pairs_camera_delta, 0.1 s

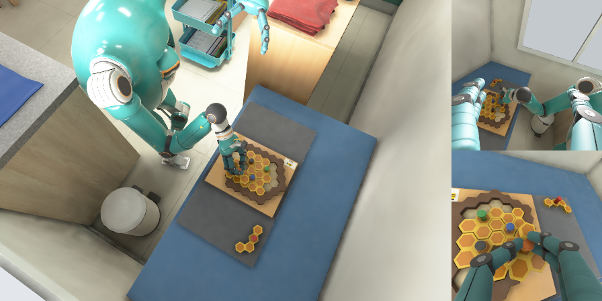R 53 70 948, 36 82 45, -57 58 -58, 7, tips 0 -13 145, 12 9 145, -12 13 147. L 43 -319 727, -34 94 -6, -94 -34 -7, 126, tips 0 75 145, 12 -74 147, -12 -74 147. Base. Camera 1017, 0 -37 -93

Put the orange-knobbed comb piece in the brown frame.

R: position x=+5 y=-15 z=+7 rotation rx=-0.8 ry=+3.0 rz=+9.0 grip=-7 thumb thumb_x=+0 thumb_y=+10 thumb_z=-4 index index_x=+0 index_y=-4 index_z=-2 middle middle_x=+0 middle_y=-11 middle_z=-5 | L: position x=+0 y=+0 z=+0 | base forward=+0 left=+0 turn_left=+0.0
